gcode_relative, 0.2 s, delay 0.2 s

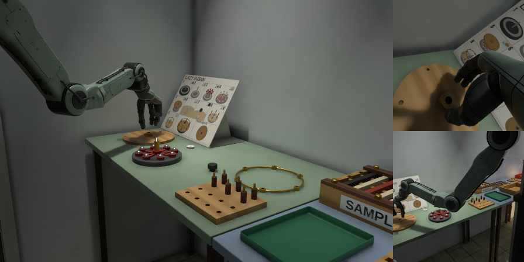R 701 318 70, 0 -1 -100, 89 45 -1, 62, tips 20 16 148, 31 97 150, 8 97 150, -13 48 80. Base. Camera -20 -947 380, 60 77 -23, 79 -62 1

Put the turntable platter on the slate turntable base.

G91 G1 X0.7 Y-0.3 Z-7.9 A0.0 B0.0 C0.0 S59.1
M100 (thumb) 0.0 1.6 -0.5
M100 (index) 0.0 -2.1 0.0
M100 (middle) 0.2 -2.1 -0.2
